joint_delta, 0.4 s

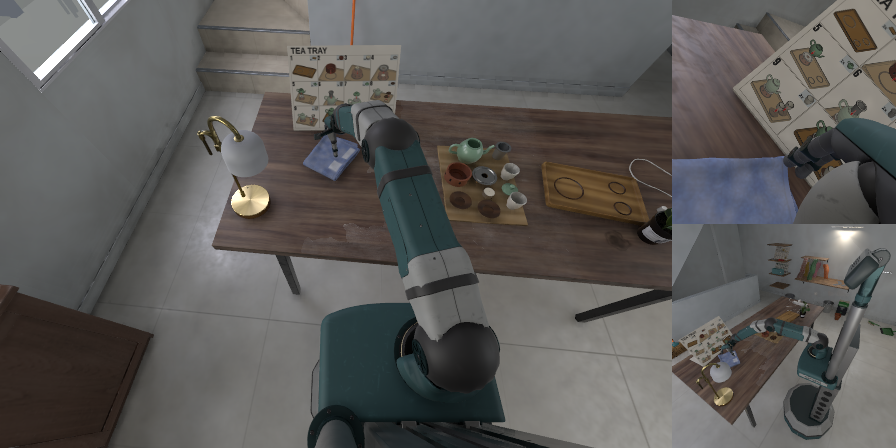R joints -13 70 56 14 0, 795 190 87, 3 0 -100, 97 23 3, 96, tips 15 -12 123, 21 106 124, 4 106 125. Torso joints 663. Base. Head 0 60. Camera 7 173 848, 50 0 -87, 0 -100 0

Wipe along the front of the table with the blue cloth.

R497534456530504500t500500500i500500499m500500500 B500500500
